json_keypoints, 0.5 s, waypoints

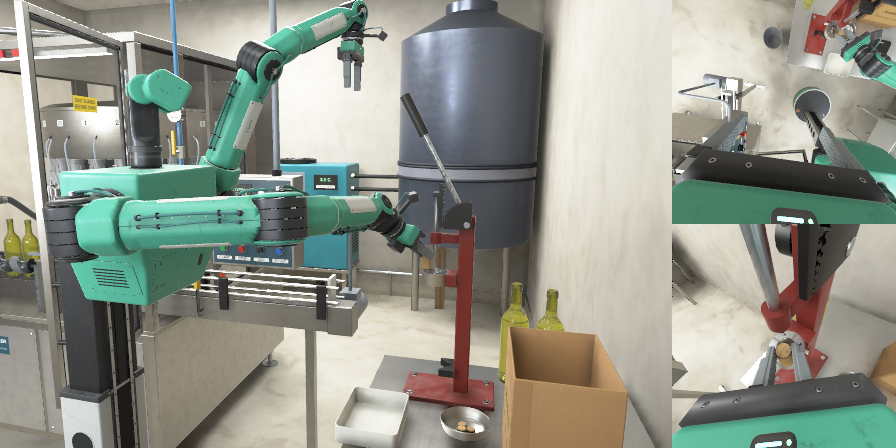R 684 306 401, 55 55 -62, 71 -70 1, 23. L 426 524 866, 0 0 -100, 0 -100 0, 110. Camera 833 -1040 714, -28 95 -17, 96 28 0
{"right": {"points": [617.9, 239.7, 475.5, 669.1, 321.2, 400.8, 699.7, 291.1, 401.2]}, "left": {"points": [426.2, 523.8, 985.7, 425.9, 458.6, 865.8, 425.9, 588.6, 865.7]}}

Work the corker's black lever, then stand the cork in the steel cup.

{"right": {"points": [625.3, 246.4, 474.6, 678.7, 326.1, 400.1, 705.0, 300.1, 400.3]}, "left": {"points": [425.8, 522.8, 986.1, 425.7, 457.9, 866.1, 425.7, 587.9, 866.1]}}
